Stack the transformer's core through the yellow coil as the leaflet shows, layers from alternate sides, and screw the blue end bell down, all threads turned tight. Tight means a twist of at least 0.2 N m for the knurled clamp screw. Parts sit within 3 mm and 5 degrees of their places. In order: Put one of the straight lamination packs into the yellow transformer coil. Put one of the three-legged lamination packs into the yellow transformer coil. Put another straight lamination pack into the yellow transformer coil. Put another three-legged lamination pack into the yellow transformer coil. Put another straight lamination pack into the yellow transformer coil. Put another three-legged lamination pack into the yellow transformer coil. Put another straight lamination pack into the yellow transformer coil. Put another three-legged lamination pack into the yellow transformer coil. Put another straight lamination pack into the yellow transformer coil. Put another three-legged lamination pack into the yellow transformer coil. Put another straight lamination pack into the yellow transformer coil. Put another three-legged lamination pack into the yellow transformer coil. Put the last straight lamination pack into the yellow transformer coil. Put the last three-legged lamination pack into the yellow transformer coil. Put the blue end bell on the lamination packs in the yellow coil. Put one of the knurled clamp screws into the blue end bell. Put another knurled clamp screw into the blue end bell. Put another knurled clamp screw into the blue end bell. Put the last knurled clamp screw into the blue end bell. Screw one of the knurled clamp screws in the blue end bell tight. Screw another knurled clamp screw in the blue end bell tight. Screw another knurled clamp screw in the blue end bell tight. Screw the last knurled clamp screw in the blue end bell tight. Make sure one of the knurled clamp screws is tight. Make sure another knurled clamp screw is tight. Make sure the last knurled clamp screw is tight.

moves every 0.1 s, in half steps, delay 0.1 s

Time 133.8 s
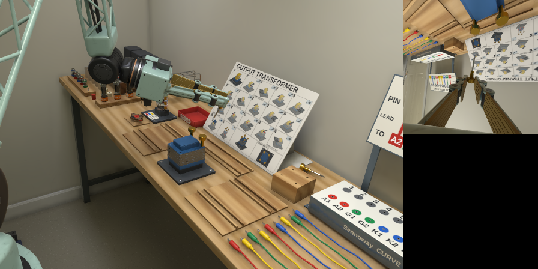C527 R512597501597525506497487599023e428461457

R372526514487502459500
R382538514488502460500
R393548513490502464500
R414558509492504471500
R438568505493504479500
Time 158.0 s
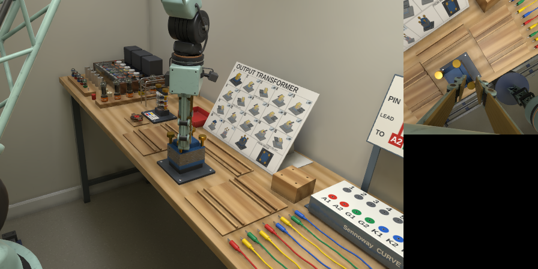C527 R491628493499600500487499401030e456449432

R463500499
R484498485
R516500480
R540500485
R555500488
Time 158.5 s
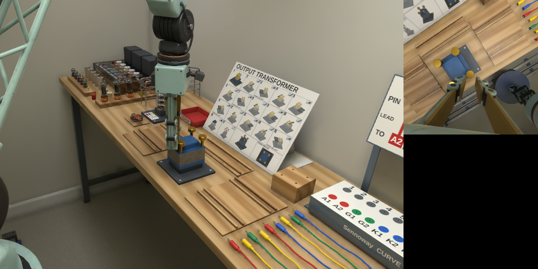C527 R482628492501600501488501401031e451447431

R554500489
R536500500
R513500513
R485500519
R460500515
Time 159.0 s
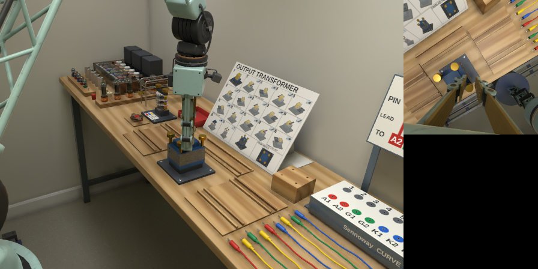C527 R493628492499600500487500401030e458449431

R447500512
R447500509
R464500497
R484500485
R515500481
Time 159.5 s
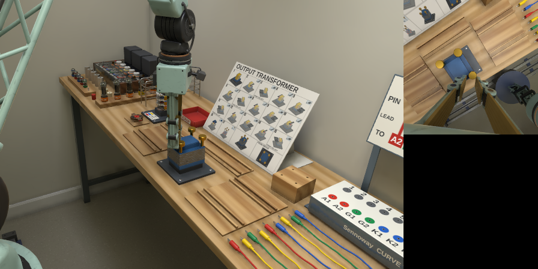C527 R482628494501600500487500401030e451447432

R541500487
R555500488
R555500488
R536500500
R513500513
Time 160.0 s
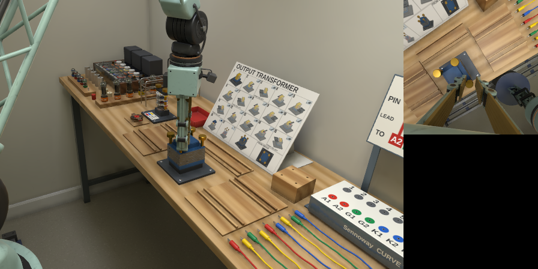C527 R491628491499600501488501401031e457448430

R485498519
R460500515
R447500512
R447498509
R464498497
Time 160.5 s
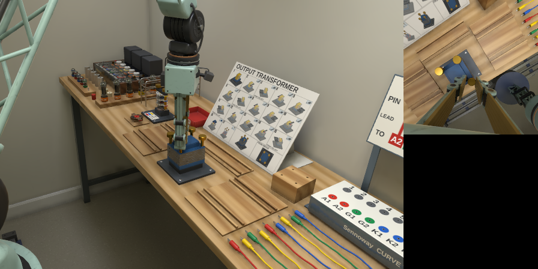C527 R486628493500600499487499401031e454448432

R484498485
R515500481
R540502485
R555502488
R558502487
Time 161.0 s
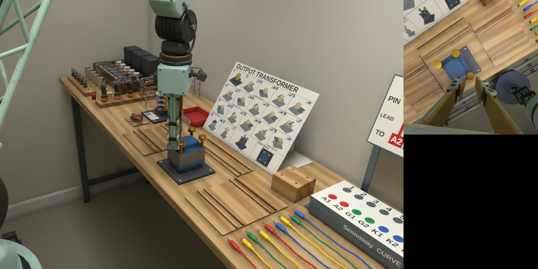C527 R484628492500600501488501401031e453447430

R538502500
R519502512
R485502519
R460500515
R445498512
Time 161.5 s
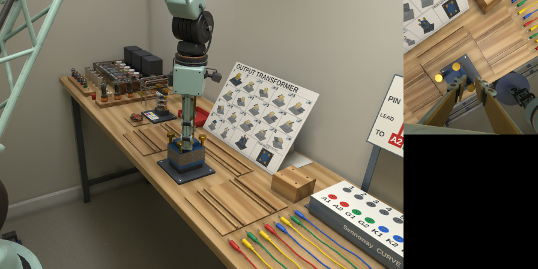C527 R492628493499600500487500401031e457449431

R444500510
R461500498
R481500485
R515500487
R540500498500500503470
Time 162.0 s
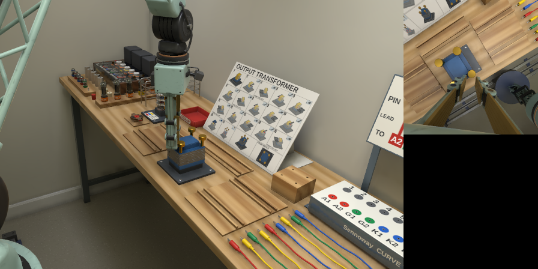C527 R481628493501600500487500401030e450447432

R539502502
hold
hold
R503500500500504497500
R505498504500530497500
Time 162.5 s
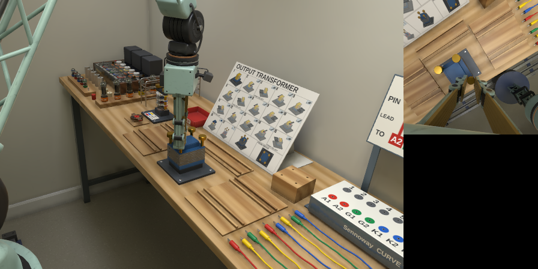C527 R487628493499600500488500401023e454448431

R508498506498560499500
R511498509501576498500
R513498510504580498500
R513498510504580495500
R513498510504580495500
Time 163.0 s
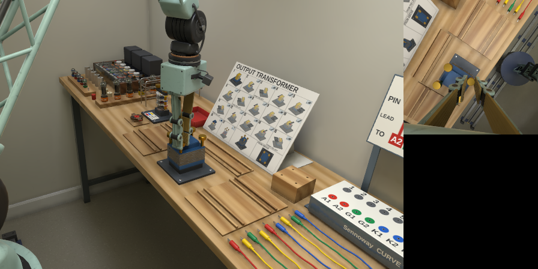C527 R488628493498600498442498419023e456449432

R511496509504580495500
R512496507504582495500
R512496507502582497500
R512496507502578497500
R512496507504554495500
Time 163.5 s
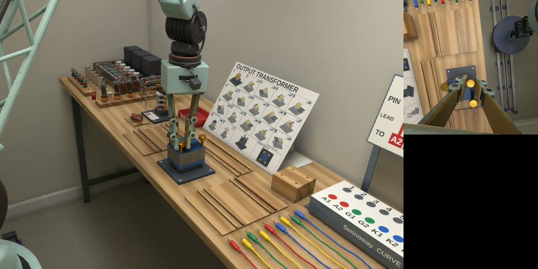C527 R488628492498600498405498470023e456449432

hold
hold
hold
R505496509
R497496508504504495512
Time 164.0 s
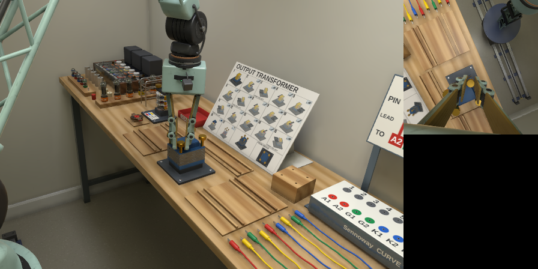C527 R488628491498600499400498499023e456449432

R497496508
hold
R499498502501500498500
R498498499
R500488500
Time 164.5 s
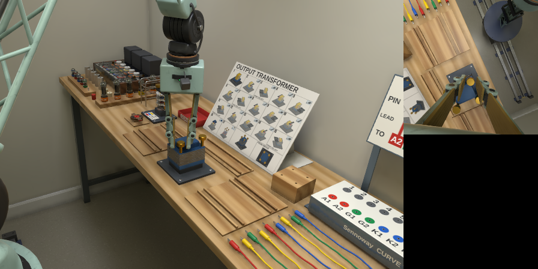C527 R487628492500600500400500500035e454448431

R500472500
R500450500
R499428502500498500500
R501404506500490500500
R504390511499482502500
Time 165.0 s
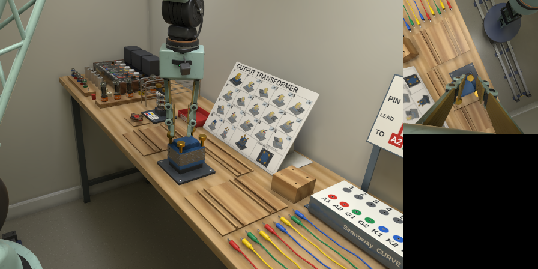C527 R487615492500600501400500499035e451443425

R507386521499466502500
R509394530497450500500
R513416538497436500500
R515442542497428500500
R517472546499424502500
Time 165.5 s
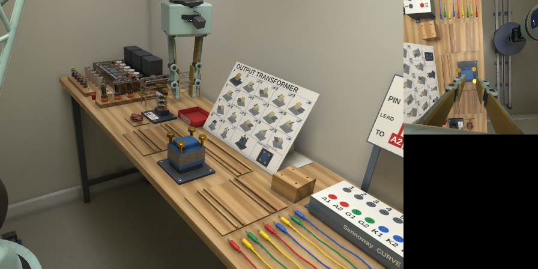C527 R489588499500600500409500458035e444436414

R514494547500422500500
R517526546500422500500
R515550545500424500500
R513578541503430500500
R511598534503440500500
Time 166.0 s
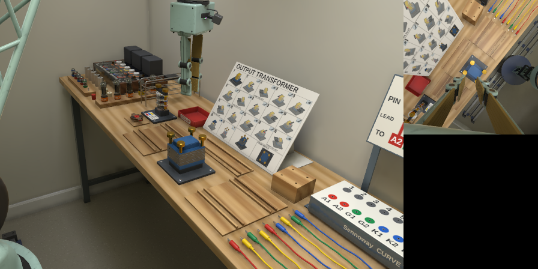C527 R493591510500600499453499412035e448442423

R510612526503456500500
R508618519503470500500
R503606510504484498500
R500584503504494498500
R500558500
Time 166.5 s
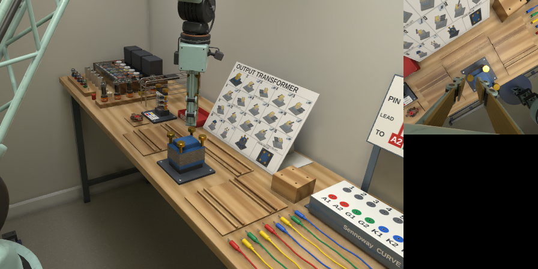C527 R495621517499600499489499401035e456455440

R501538498501500498494
R498518493
R501504488
R521498489
R540498491
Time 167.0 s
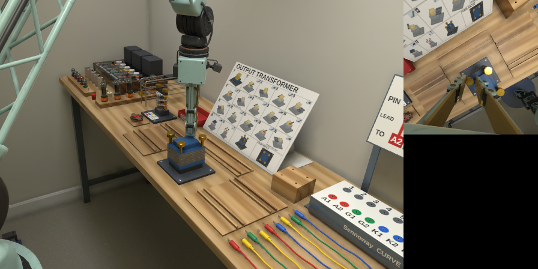C527 R495628516500600500490500401031e458458443

R534498502
R512498514
R481500518
R459502513
R446500511
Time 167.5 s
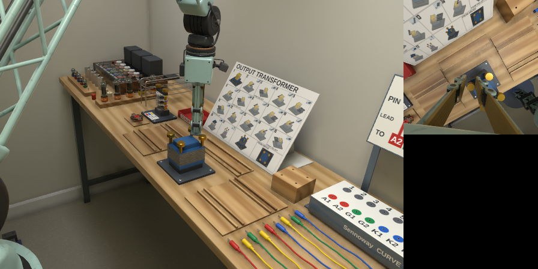C527 R499628517499600499490499401030e461460444

R448500508
R465500496
R487500485
R518498481
R538500487
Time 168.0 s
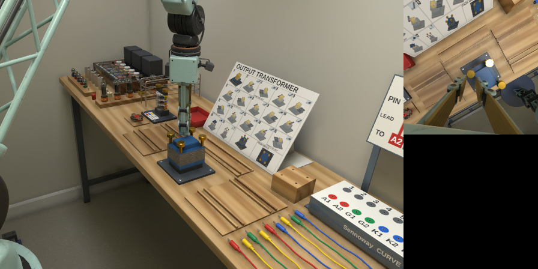C527 R489628517501600499490499401029e455457444

R536500490
hold
hold
hold
R522500492
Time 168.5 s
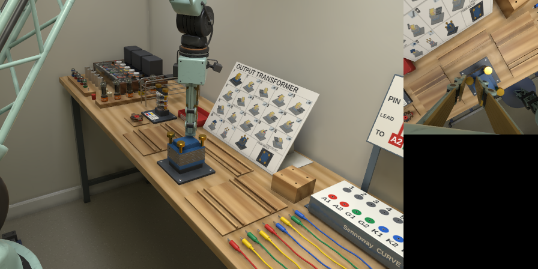C527 R495628516500600501490501401031e458458443

R540500491
R537500501
R512500514
R481500518
R457500512
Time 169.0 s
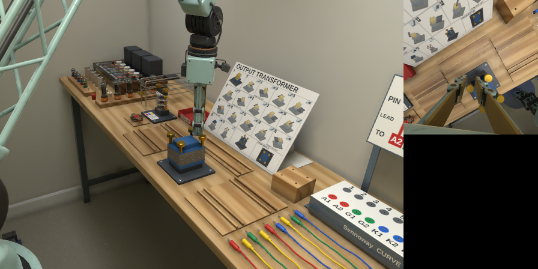C527 R501628517499600500489500401030e462460443

R446500511
R448500508
R465500496
R487500485
R519500482
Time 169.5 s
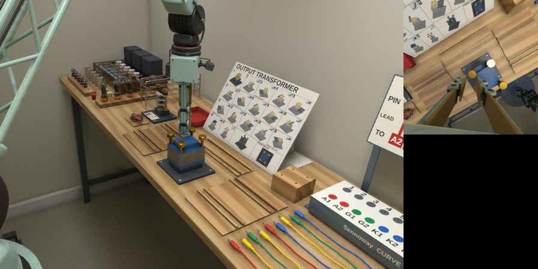C527 R489628517501600499490499401029e455458445

R543500488
R555500488
R553500488
R534500502
R512500514
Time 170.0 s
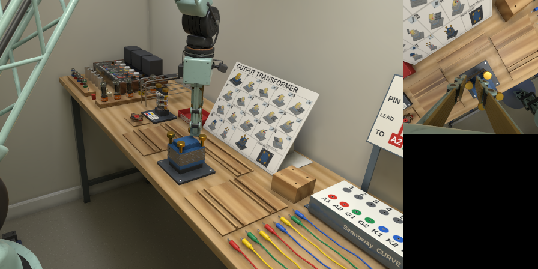C527 R499628516500600500490500401031e460459443

R481500518
R459500513
R446498511
R448500508
R465498496
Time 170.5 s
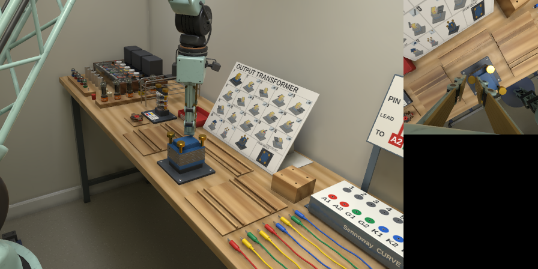C527 R493628518500600499490499401030e457459445

R488498483
R518498481
R543502488
R557502489
R554500489
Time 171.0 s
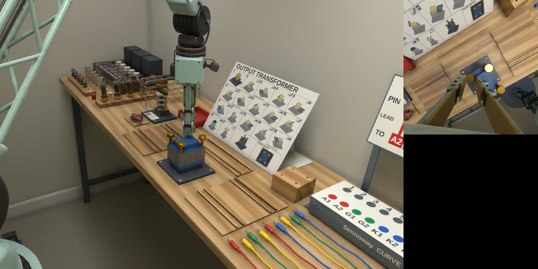C527 R493628516500600500490500400030e457457443

R534500502
R512500514
R481500518
R457500512
R446500511
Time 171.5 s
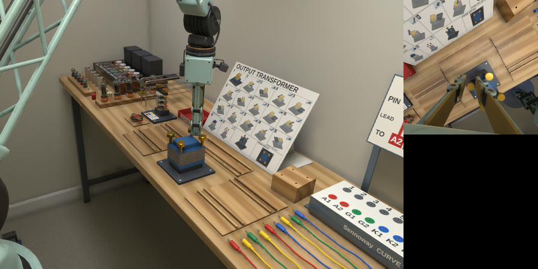C527 R500628517499600499490499401030e461460444

R448500508
R465500496
R487498485
R519498482
R543500488
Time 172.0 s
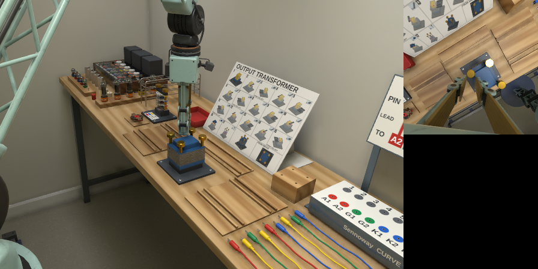C527 R490628516501600500490500401030e454457444

R557502489
R554502489
R537502501
R516502512
R484502518
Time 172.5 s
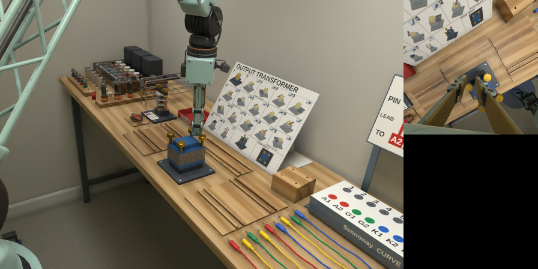C527 R500628516499600500490500401029e461459443

R457500512
R443500511
R445500508
R462500496
R484498485
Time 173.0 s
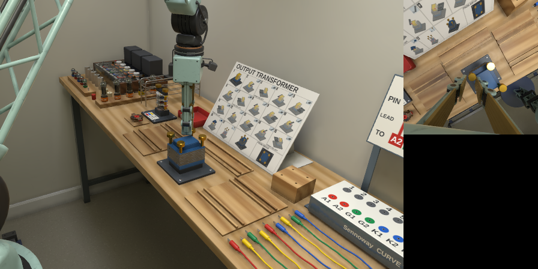C527 R491628518501600499490499401029e456458445

R520498488
R541500499500500503471
R539502502
R514502501
hold
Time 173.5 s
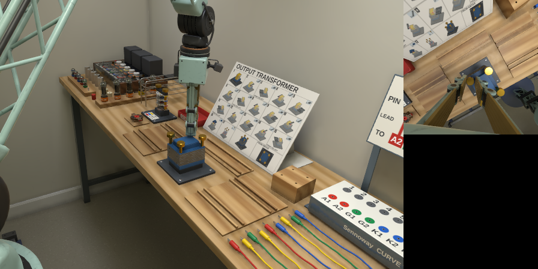C527 R495628517499600500490500401026e458458444

hold
hold
R498498499500506500500
R500498503500532500500
R502498507500562500500
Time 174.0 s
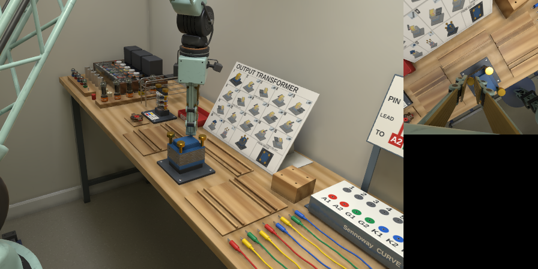C527 R495628517500600499486499401023e458459444

R507498511500578500500
R510498513503580500500
R511498511505580497500
R511496509507580495500
R511496509504580495500
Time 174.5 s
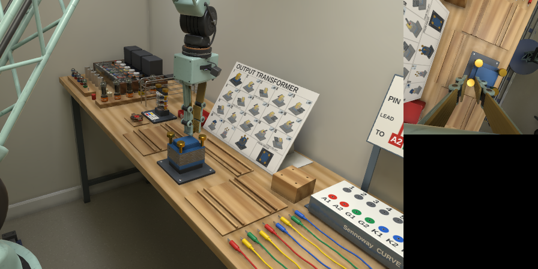C527 R496628516499600498426498432023e460460445

R511496509504582498500
R511496509504582498500
R512496507504576495500
R512496507504548495500
R514496508504520495500
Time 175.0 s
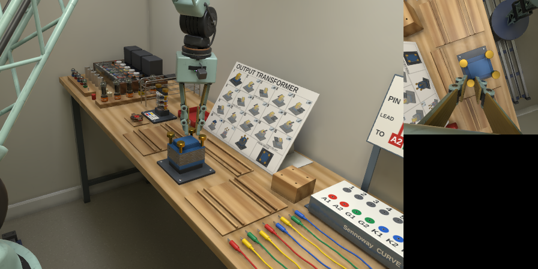C527 R496628516498600499400498494023e460459444

hold
hold
R505496507
R497496508502502497512
R495496506
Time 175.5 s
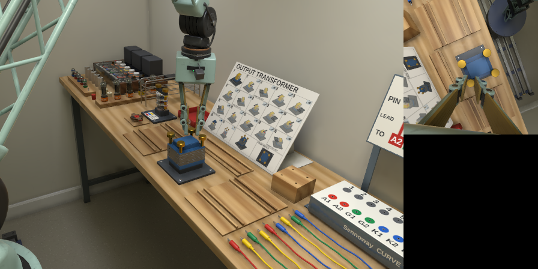C527 R496628516498600499400498498023e459459444

hold
hold
R502498501
R500486500
R501470498500498500500
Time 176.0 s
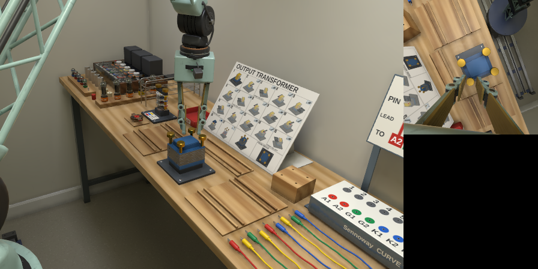C527 R495628517499600500400499498035e458458444

R504450495500488500500
R506440492500474500500
R510444485500456500500
R513456477498438499500
R517474475498428499500
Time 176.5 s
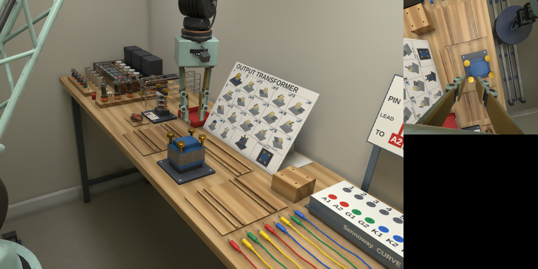C527 R496615515500600501402500480035e456452436

R515486474499424502500
R517498472499422502500
R518508474497420500500
R515520474498424499500
R516534477498428499500
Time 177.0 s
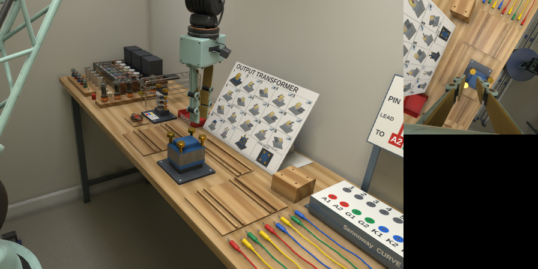C527 R501613507500600500445500416035e457449431

R513548480500442500500
R510560487500458500500
R506560492498478499500
R501542496498492499494
R497520495
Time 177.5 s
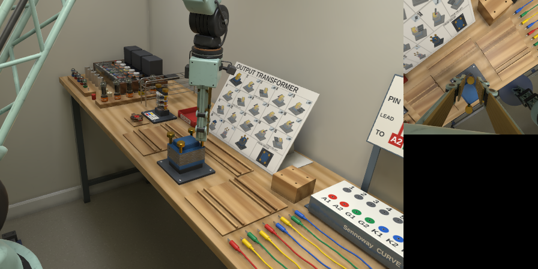C527 R504626503499600499482499402035e463454435

R499506492
R517500488
R537498486
R537500496
R517500511
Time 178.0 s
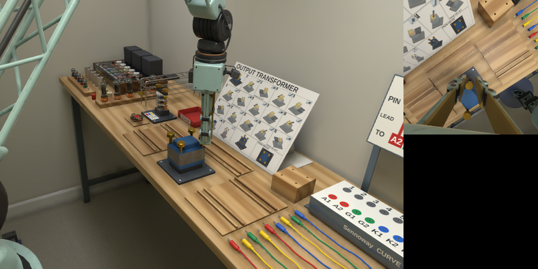C527 R507628502500600500483500402030e465455435

R488498519
R462500516
R449500513
R446500514
R460500502
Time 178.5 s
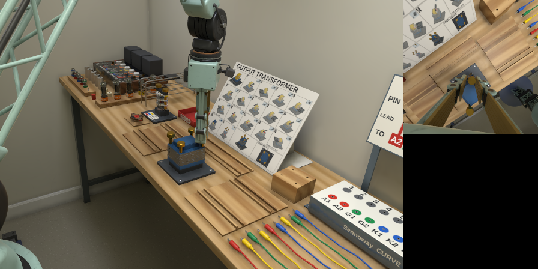C527 R502628505500600499482499402030e463456437

R481498488
R512498479
R536498483
R535500487
R519500489
